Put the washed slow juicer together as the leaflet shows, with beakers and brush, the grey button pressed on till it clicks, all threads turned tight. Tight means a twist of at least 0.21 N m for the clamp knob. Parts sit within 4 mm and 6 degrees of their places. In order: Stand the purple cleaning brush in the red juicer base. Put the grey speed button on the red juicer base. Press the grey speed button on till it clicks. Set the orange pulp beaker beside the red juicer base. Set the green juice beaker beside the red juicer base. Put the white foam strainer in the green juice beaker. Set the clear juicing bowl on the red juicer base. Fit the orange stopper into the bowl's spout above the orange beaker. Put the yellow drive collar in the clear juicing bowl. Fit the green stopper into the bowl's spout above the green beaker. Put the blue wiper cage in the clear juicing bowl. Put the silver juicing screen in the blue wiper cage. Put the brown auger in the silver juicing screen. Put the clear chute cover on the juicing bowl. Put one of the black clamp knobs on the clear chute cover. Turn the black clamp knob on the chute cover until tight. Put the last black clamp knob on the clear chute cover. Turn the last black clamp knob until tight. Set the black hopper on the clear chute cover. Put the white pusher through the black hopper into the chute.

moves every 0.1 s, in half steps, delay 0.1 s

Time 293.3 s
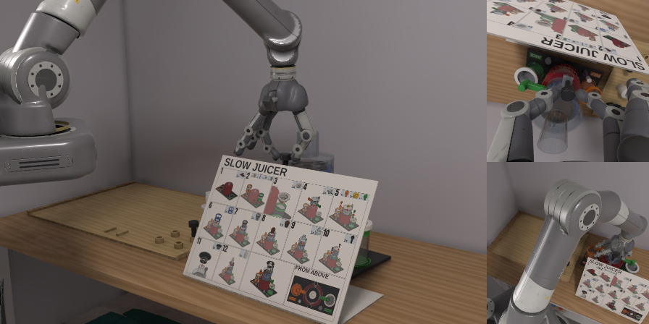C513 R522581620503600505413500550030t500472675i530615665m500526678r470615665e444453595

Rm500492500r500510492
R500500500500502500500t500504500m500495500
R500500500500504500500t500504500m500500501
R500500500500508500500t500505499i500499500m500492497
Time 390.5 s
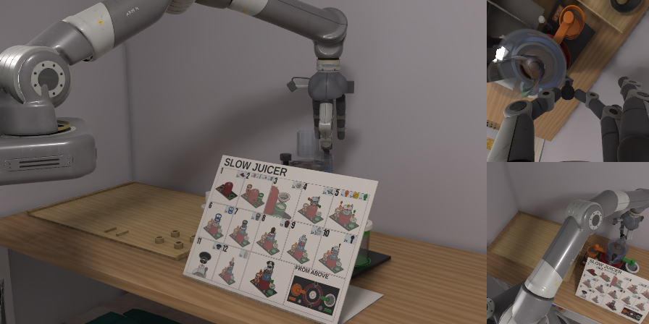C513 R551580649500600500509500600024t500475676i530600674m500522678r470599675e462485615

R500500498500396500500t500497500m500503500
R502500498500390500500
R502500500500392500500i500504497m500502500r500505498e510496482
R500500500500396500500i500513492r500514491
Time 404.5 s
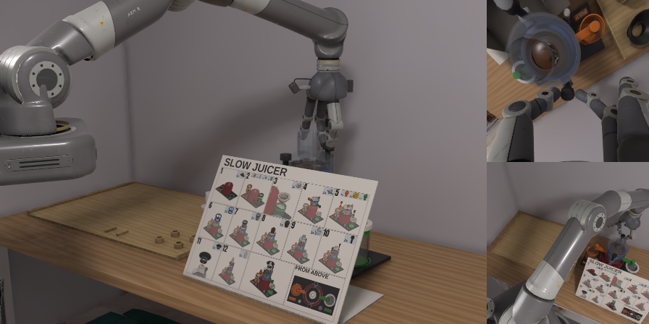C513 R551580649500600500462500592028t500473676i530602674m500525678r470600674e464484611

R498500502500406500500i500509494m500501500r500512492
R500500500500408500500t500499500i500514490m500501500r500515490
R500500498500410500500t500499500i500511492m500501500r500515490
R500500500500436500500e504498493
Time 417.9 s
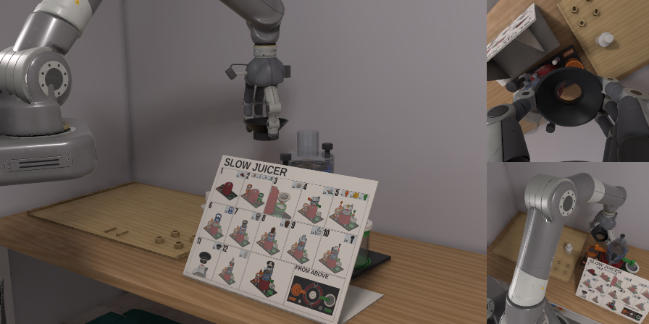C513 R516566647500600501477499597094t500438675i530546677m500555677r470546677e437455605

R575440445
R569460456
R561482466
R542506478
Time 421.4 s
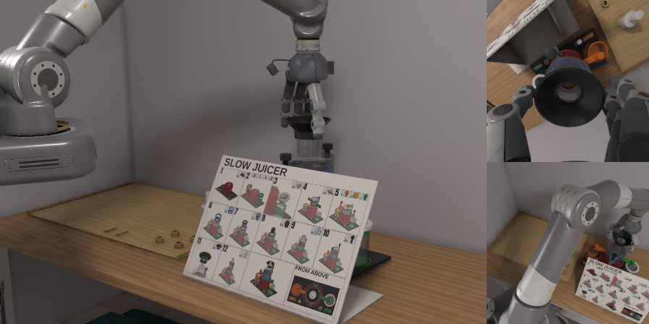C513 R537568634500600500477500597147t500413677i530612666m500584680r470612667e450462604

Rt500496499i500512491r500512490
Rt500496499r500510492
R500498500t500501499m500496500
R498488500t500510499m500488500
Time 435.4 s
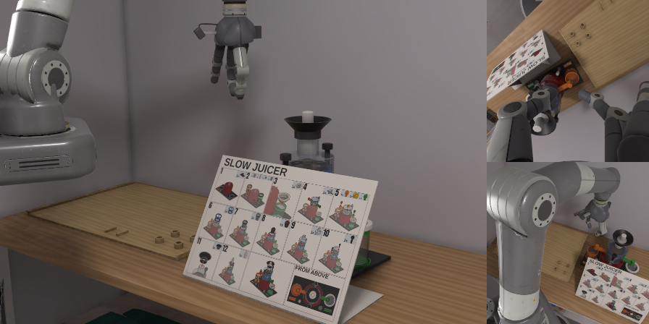C513 R490546648501600500477500597039t500467675i530624657m500530678r470624657e417440591

R467498511
R485500505
R496500499
hold
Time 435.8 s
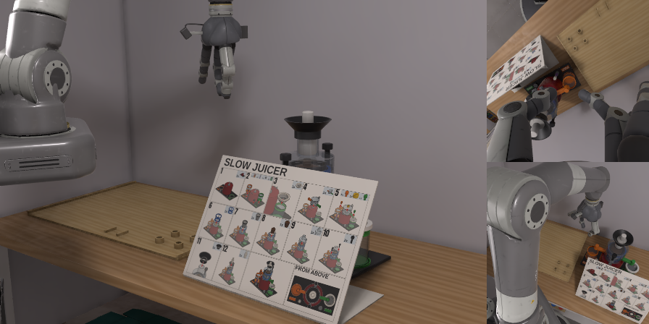C513 R486546649501600500477500597039t500467675i530624657m500530678r470624657e415439590

R500500500
hold
hold
hold
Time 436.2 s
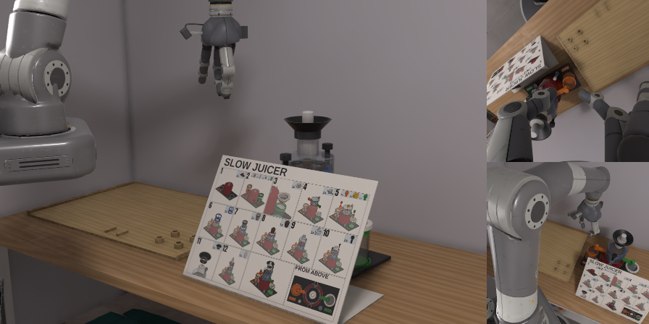C513 R486546649500600500477500597039t500467675i530624657m500530678r470624657e416440590

hold
hold
hold
hold
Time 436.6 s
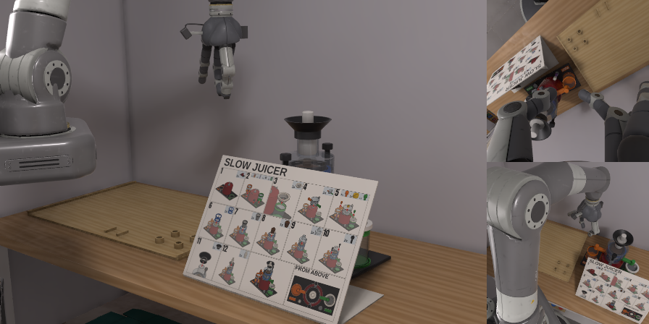C513 R486546649500600500477500597039t500467675i530624657m500530678r470624657e416440590

done
